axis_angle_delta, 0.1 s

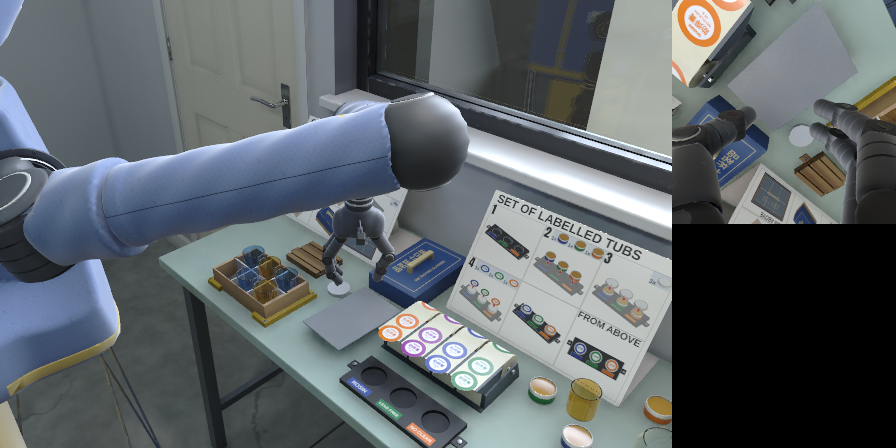R 669 -210 127, 0 1 -100, -81 58 0, 65, tips 0 -44 177, 15 43 178, -15 43 178. Base. Camera 37 -1097 931, 46 71 -53, 84 -55 -1

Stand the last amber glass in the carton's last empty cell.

position: 2.0 -4.8 0.1; rotation: -0.86 -0.49 -0.16 0.4; gripper: 6.5; thumb: 0.0 0.0 0.0; index: 0.0 0.0 0.0; middle: 0.0 0.0 0.0
base: 0.0 0.0 0.0
